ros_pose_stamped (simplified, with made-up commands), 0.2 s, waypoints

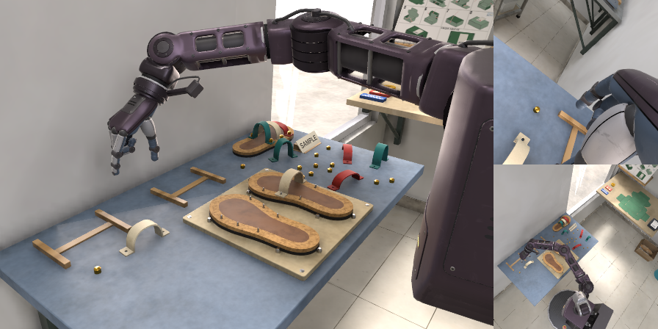R 610 -108 177, 0 1 -100, 25 97 1, 47, tips 13 -2 105, 13 80 105, 5 37 62, -8 34 55, -18 33 50. Base. Camera 120 418 513, 41 -80 -44, -89 -46 2
pose: {position: {x: 0.6102, y: -0.1079, z: 0.1768}, orientation: {x: -0.126, y: -0.992, z: -0.007, w: 0.000}}
gripper: {position: 0.0475}
thumb: {thumb_x: 0.0128, thumb_y: -0.0016, thumb_z: 0.1046}
index: {index_x: 0.0127, index_y: 0.0803, index_z: 0.1054}
middle: {middle_x: 0.0050, middle_y: 0.0368, middle_z: 0.0622}
ring: {ring_x: -0.0084, ring_y: 0.0340, ring_z: 0.0551}
little: {little_x: -0.0177, little_y: 0.0326, little_z: 0.0500}
base: {forward: 0.0000, left: 0.0000, turn_left: 0.000}

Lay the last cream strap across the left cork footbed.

pose: {position: {x: 0.6101, y: -0.1079, z: 0.1723}, orientation: {x: -0.127, y: -0.992, z: -0.008, w: 0.000}}
gripper: {position: 0.0486}
thumb: {thumb_x: 0.0128, thumb_y: -0.0030, thumb_z: 0.1046}
index: {index_x: 0.0128, index_y: 0.0818, index_z: 0.1054}
middle: {middle_x: 0.0051, middle_y: 0.0361, middle_z: 0.0625}
ring: {ring_x: -0.0088, ring_y: 0.0342, ring_z: 0.0547}
little: {little_x: -0.0174, little_y: 0.0326, little_z: 0.0500}
base: {forward: 0.0000, left: -0.0001, turn_left: 0.000}
